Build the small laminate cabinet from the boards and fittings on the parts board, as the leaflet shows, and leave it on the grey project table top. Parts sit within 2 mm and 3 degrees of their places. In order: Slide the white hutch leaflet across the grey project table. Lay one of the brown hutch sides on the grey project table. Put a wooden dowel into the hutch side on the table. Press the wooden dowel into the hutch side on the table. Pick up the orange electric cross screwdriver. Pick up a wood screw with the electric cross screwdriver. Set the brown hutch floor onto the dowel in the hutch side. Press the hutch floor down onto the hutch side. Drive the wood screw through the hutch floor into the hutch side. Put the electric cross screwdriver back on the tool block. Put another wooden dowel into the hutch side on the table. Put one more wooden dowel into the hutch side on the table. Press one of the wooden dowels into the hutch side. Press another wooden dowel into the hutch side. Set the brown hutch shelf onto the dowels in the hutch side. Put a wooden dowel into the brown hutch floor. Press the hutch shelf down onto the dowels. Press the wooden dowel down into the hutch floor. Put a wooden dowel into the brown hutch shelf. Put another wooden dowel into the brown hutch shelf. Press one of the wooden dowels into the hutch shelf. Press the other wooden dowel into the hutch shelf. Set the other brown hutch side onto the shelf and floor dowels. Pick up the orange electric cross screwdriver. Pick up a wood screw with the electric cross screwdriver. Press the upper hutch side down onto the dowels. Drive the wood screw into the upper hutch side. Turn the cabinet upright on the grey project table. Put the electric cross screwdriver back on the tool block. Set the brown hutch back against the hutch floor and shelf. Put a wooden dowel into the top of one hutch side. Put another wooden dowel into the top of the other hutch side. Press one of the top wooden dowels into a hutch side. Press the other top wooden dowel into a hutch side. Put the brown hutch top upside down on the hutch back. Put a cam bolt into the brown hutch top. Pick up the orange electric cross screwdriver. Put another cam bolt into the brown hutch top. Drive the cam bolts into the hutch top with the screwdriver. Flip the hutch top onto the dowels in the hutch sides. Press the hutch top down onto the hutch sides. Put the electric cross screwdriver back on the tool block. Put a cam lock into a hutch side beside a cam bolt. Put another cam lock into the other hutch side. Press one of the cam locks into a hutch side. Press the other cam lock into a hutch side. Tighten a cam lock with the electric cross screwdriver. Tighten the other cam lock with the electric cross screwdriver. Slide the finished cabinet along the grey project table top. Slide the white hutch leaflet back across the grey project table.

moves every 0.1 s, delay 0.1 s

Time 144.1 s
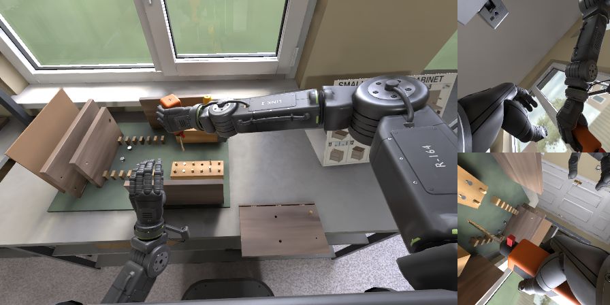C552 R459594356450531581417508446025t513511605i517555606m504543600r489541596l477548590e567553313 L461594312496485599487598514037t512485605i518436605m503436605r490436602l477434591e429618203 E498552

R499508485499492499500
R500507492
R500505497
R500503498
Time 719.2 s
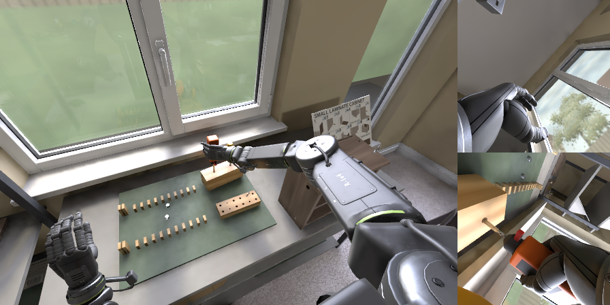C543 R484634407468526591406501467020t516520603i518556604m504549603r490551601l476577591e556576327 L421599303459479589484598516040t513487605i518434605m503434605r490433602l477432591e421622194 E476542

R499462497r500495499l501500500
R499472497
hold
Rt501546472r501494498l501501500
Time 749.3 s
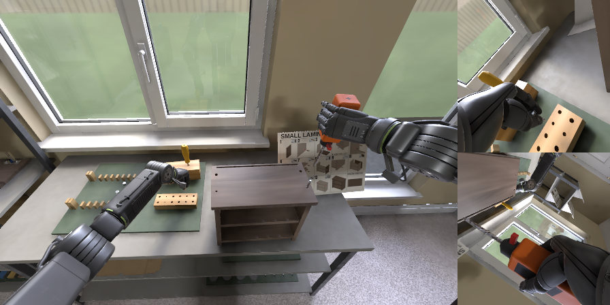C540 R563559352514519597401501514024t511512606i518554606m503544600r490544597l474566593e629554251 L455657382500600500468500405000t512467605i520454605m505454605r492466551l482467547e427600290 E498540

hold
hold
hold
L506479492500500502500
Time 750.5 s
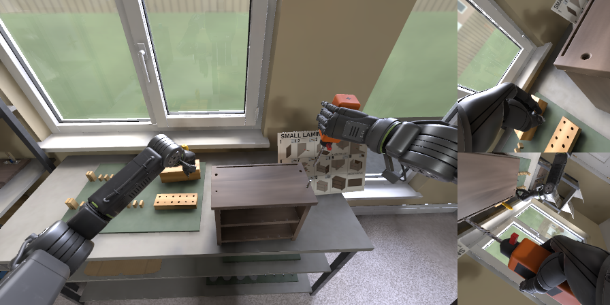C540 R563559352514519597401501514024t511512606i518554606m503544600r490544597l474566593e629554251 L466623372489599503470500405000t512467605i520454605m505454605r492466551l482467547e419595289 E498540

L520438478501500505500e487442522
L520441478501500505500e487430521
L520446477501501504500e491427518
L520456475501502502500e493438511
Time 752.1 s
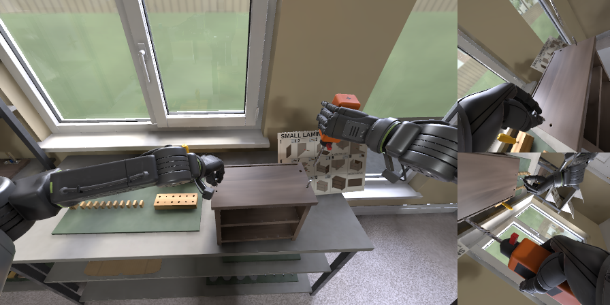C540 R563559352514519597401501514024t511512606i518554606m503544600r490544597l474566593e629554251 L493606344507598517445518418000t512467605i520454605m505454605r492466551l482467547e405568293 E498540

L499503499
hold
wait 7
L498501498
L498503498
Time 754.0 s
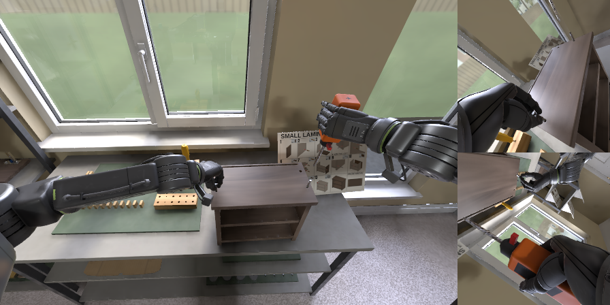C540 R563559352514519597401501514024t511512606i518554606m503544600r490544597l474566593e629554251 L492610343507598517445518418000t512467605i520454605m505454605r492466551l482467547e404571292 E498540

L499501500
L499501500
L499501500
hold
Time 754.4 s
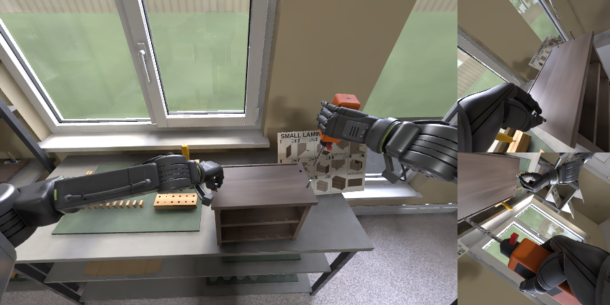C540 R563559352514519597401501514024t511512606i518554606m503544600r490544597l474566593e629554251 L492611344507598517445518418000t512467605i520454605m505454605r492466551l482467547e404571292 E498540

L499501499
hold
hold
hold
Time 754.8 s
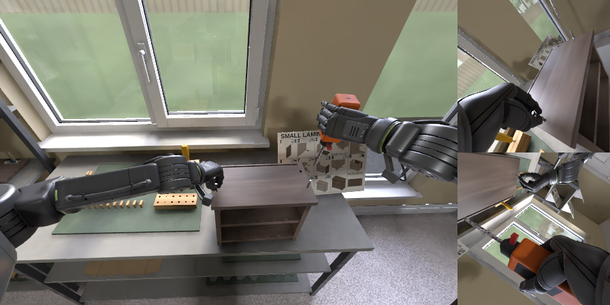C540 R563559352514519597401501514024t511512606i518554606m503544600r490544597l474566593e629554251 L492611344507598517445518418000t512467605i520454605m505454605r492466551l482467547e404571292 E498540

hold
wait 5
Lt499500500
Lt499500500
Lt500501500i500499500m500499500
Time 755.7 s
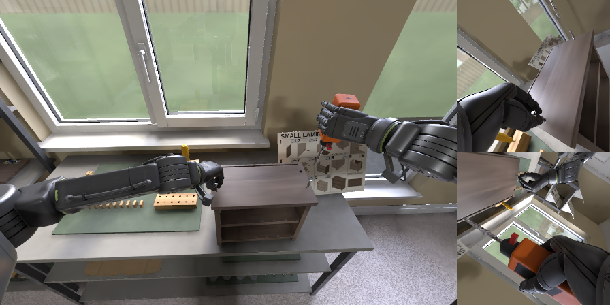C540 R563559352514519597401501514024t511512606i518554606m503544600r490544597l474566593e629554251 L492611344507598517445518418000t512467605i520454605m505454605r492466551l482467547e404571292 E498540

Lt500502500i500498500m500498500
Lt501503500i500497500m500497500
Lt500503500i500497500m500496500
Lt500508500i500492500m500492500r500500502l500500501
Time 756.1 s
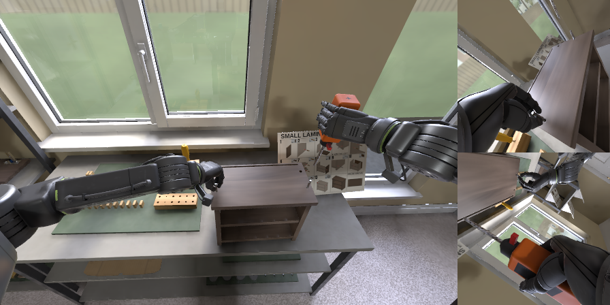C540 R563559352514519597401501514024t511512606i518554606m503544600r490544597l474566593e629554251 L492611344507598517445518418004t512469605i520452605m505452605r492466551l482467547e404571292 E498540

Lt500508500m500492500
Ll500500501
Lr500500502l500500501
Li500499501l501500501
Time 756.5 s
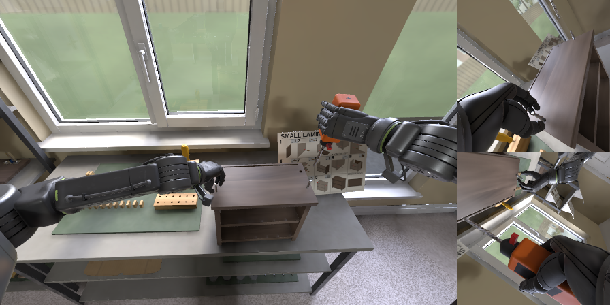C540 R563559352514519597401501514024t511512606i518554606m503544600r490544597l474566593e629554251 L492611344507598517445518418020t512477605i520445605m505444605r492466553l482467548e404571292 E498540

Lr500500502l501500502
Li500499500
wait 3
R479500496500497500500 L498488497
R458501495500494499500 L496478494500501500500
R441502493500492499500 L486472492498502501500
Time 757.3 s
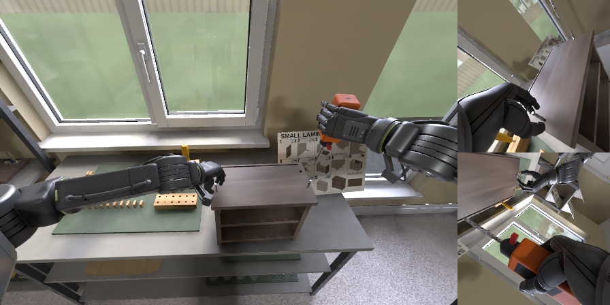C540 R562559352514519597401501514024t511512606i518554606m503544600r490544597l474566593e628554252 L492611344507598517445518418022t512478605i520443605m505443605r492466555l482467550e404571292 E498540

R436502493500492499500 L473475491496504502500
R435503492500491500500 L458482489493507503500
R436502492500491500500 L446487488491509504500e465478471
R436502491500491499500 L438491487490511505500e463479465
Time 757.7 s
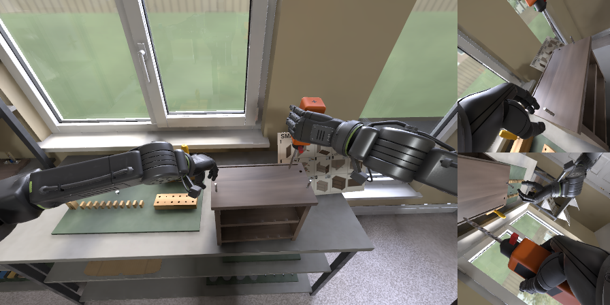C540 R542560350505519598400502505024t511512606i518554606m503544600r490544597l474566593e624556265 L485603341505599513442514420022t512478605i520443605m505443605r492466555l482467550e398566288 E498540

R437502492500491499500 L439492487490511506500
R437503492500491499500 L455494490492508504500
R437503493500491499500e464504545
R437503492500491499500e461503543
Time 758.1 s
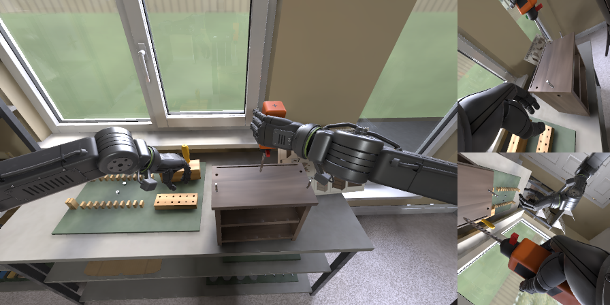C540 R521562348495519598400503495024t511512606i518554606m503544600r490544597l474566593e615558281 L466600338501600502433502426022t512478605i520443605m505443605r492466555l482467550e388560278 E498540

R439503493500491500500e457504540
R444503493500491500500e459503534
R452504493500492500500
R466504494 L500499498
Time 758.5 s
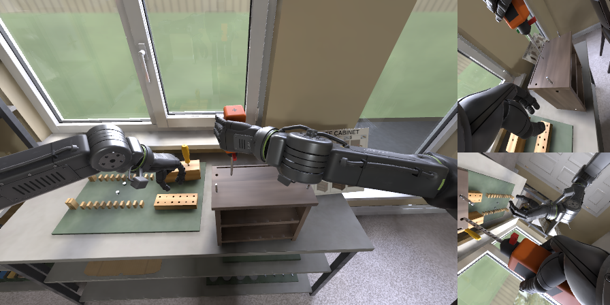C540 R500563347486519597401504485024t511512606i518554606m503544600r490544597l474566593e602560294 L464600337500600500432500427022t512478605i520443605m505443605r492466555l482467550e387559276 E498540

R481505496500497500500
R493506498
R499506499
R501504499
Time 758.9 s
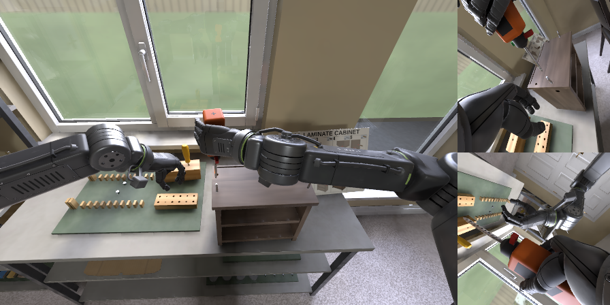C540 R491565346481519596402504480024t511512606i518554606m503544600r490544597l474566593e595561299 L464600337500600500432500427022t512478605i520443605m505443605r492466555l482467550e387559276 E498540

R501502499
hold
hold
hold
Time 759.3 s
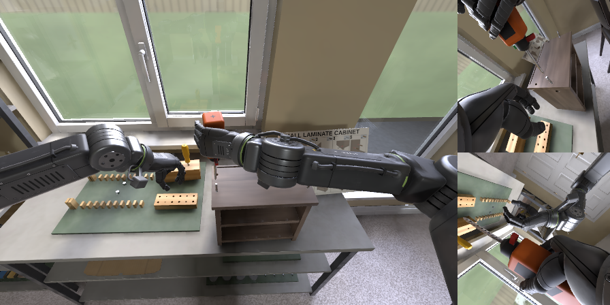C540 R491566346481519596402504480024t511512606i518554606m503544600r490544597l474566593e595562299 L464600337500600500432500427022t512478605i520443605m505443605r492466555l482467550e387559276 E498540

hold
hold
hold
R502498498 L501499499
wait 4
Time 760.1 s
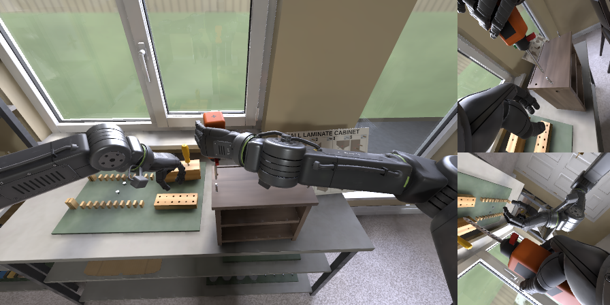C540 R492566346481519596402504480024t511512606i518554606m503544600r490544597l474566593e596562299 L464600337500600500432500427022t512478605i520443605m505443605r492466555l482467550e387559277 E498540

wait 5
R500502501498500499500
R499504504497500498500
R498505506496500498500
R497506506495500498500
R497506506495500498500
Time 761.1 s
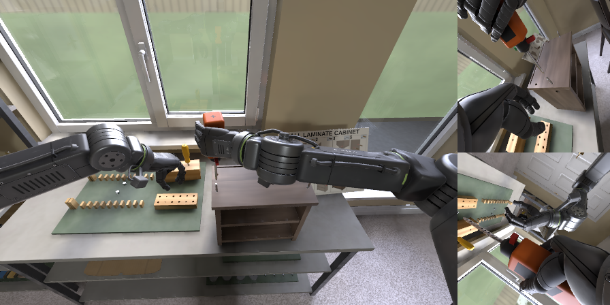C540 R491567347481522596402505480024t511512606i518554606m503544600r490544597l474566593e595561299 L464600337500600500432500427022t512478605i520443605m505443605r492466555l482467550e387559277 E498540

R498506505495500498500
R499503503
hold
hold
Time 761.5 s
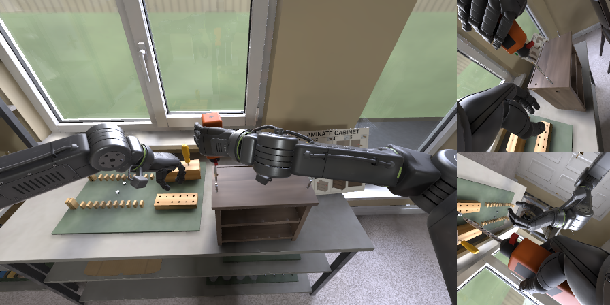C540 R490570349482527595402506480024t511512606i518554606m503544600r490544597l474566593e594560300 L464600337500600500432500427022t512478605i520443605m505443605r492466555l482467550e387559276 E498540

hold
R500500499
R500502499499500500500
R500503500
R501503500498500500500
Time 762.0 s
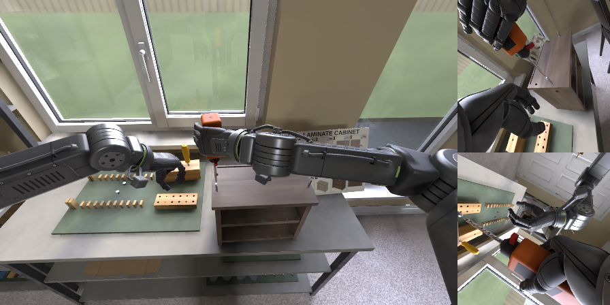C540 R490571350482528594402506480024t511512606i518554606m503544600r490544597l474566593e593560300 L464600337500600500432500427022t512478605i520443605m505443605r492466555l482467550e387559277 E498540

R501502500
R501502499
hold
R501501498
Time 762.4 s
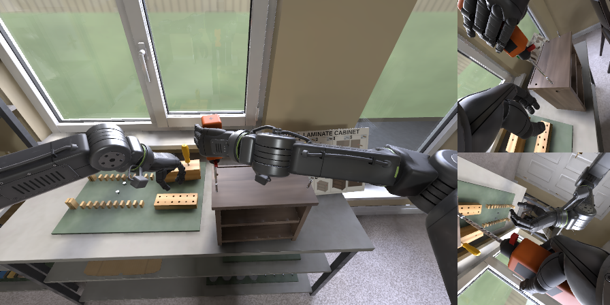C540 R490572350482529594402505480024t511512606i518554606m503544600r490544597l474566593e593560300 L464600337500600500432500427022t512478605i520443605m505443605r492466555l482467550e387559276 E498540

hold
R501501498
hold
R500501499 L501500499
